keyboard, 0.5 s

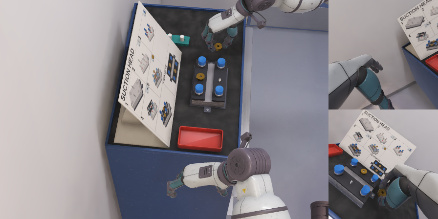R 174 1421 1206, -3 100 -1, -100 -3 -2, 20, tips 21 38 153, 35 80 155, 8 76 154. L 76 1348 602, 0 100 0, 100 0 -8, 119, tips 22 14 152, 30 -130 154, 6 -130 154. Base. Camera 2489, -1 84 55, 100 2 0

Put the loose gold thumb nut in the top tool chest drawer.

R> a2 f55 w97 e6 x15
